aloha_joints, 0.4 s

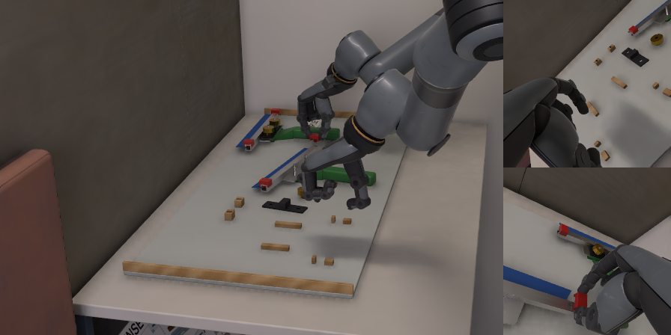R joints 70 75 -93 98 45 -54 89, 657 -363 57, 0 -4 -100, 88 -47 2, 6, tips 16 31 123, 25 62 125, 6 45 64, -14 43 56. L joints 106 72 -126 134 36 -45 100, 513 119 101, -1 -1 -100, -98 18 1, 30, tips 18 -15 108, 27 -78 109, 6 -44 75, -13 -40 67. Torso joints 632. Camera 238 1329 650, 30 -88 -36, -95 -30 -5
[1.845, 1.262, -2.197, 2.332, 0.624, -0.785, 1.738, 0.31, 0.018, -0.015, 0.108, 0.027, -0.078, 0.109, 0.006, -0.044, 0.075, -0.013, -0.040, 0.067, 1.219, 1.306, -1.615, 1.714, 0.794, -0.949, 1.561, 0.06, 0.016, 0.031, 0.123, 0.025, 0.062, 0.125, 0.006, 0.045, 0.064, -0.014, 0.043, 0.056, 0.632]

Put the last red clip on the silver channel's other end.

[1.845, 1.262, -2.197, 2.332, 0.624, -0.784, 1.738, 0.31, 0.018, -0.014, 0.108, 0.027, -0.079, 0.109, 0.006, -0.044, 0.075, -0.013, -0.041, 0.066, 1.216, 1.288, -1.618, 1.720, 0.764, -0.977, 1.583, 0.00, 0.019, 0.045, 0.119, 0.024, 0.047, 0.119, 0.006, 0.045, 0.064, -0.013, 0.043, 0.056, 0.632]
